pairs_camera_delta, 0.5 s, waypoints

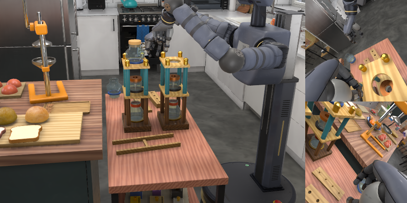R 5 -245 1827, -1 93 37, -86 18 -47, 16, tips 15 25 124, 16 69 125, 6 43 74, -10 40 66, -22 39 60. L 56 -230 1522, 0 93 36, 36 34 -87, 0, tips 14 -39 125, 17 -49 125, 6 -44 72, -10 -41 65, -21 -39 58. Base. Camera 699, 0 -93 -36

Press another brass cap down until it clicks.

R: position x=+0 y=+1 z=+1 grip=+1 thumb thumb_x=+0 thumb_y=+0 thumb_z=+0 index index_x=+0 index_y=-1 index_z=+0 middle middle_x=+0 middle_y=+0 middle_z=+0 ring ring_x=+0 ring_y=+1 ring_z=-1 little little_x=+0 little_y=+0 little_z=+0 | L: position x=-10 y=-19 z=+72 rotation rx=+0.0 ry=-0.1 rz=+0.1 thumb thumb_x=+1 thumb_y=-5 thumb_z=-1 index index_x=-1 index_y=-1 index_z=+0 middle middle_x=+0 middle_y=+0 middle_z=+2 ring ring_x=+0 ring_y=+0 ring_z=+1 little little_x=+0 little_y=+0 little_z=+0 | base forward=+0 left=+0 turn_left=+0.0
